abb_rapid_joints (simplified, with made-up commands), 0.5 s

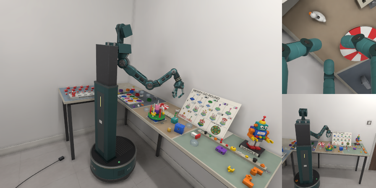R joints 54 50 84 -15 -96 -161, 393 -467 966, 2 1 -100, -19 98 1, 38, tips 0 -22 150, 26 15 153, -26 15 153. Torso joints 602. Base. Camera -830 -1061 1391, 71 62 -32, 68 -73 9
MoveAbsJ [53.6,49.7,83.7,-15.1,-96.1,-160.9], v10, fine, tool0;
g_MoveTo 37.6;
Set_thumb [0.0,-21.7,150.4];
Set_index [25.7,14.8,152.7];
Set_middle [-25.9,15.0,153.0];
Set_torso [602.4];
Set_base [0.0,0.0,0.0];

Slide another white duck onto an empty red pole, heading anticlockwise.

MoveAbsJ [54.5,43.5,72.0,-10.5,-72.9,-167.0], v300, fine, tool0;
g_MoveTo 48.3;
Set_thumb [0.0,-32.7,152.4];
Set_index [27.6,16.1,152.7];
Set_middle [-28.0,16.3,153.3];
Set_base [-0.1,0.0,0.0];
